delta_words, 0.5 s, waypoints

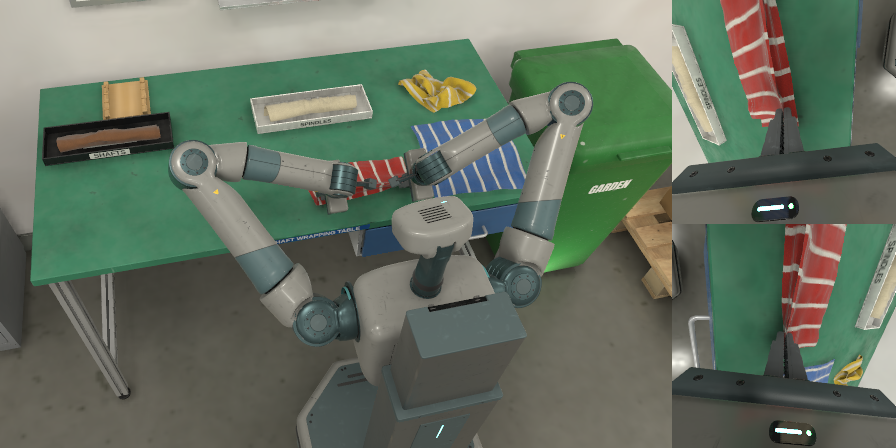R 252 1310 1145, -13 84 53, -20 -55 81, 3. L 33 1307 1089, -12 84 52, 20 54 -82, 3. Base. Camera 2195, 4 80 60, 100 -5 0

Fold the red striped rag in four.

R right 2 up 3 near 6 tipnear 3 tipright 1 close 3 L right 2 up 6 near 12 tipnear 4 tipright 1 close 3 B500500500
